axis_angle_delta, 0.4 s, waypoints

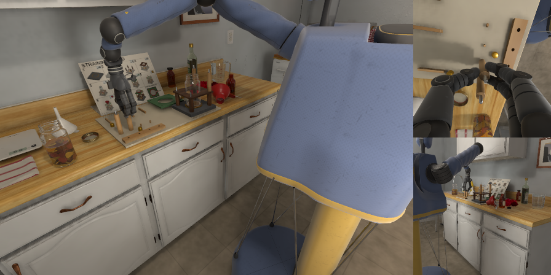R 782 211 1016, -4 0 -100, -98 18 4, 9, tips 0 -16 175, 15 15 177, -15 16 177. Base. Camera -36 776 1426, 48 -71 -52, -84 -54 -2

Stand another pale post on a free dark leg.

position: 0.1 0.1 0.5; gripper: 0.0; thumb: 0.0 1.6 -0.7; index: 0.0 -1.2 -0.5; middle: 0.0 -1.3 -0.5
base: 0.0 0.0 0.0
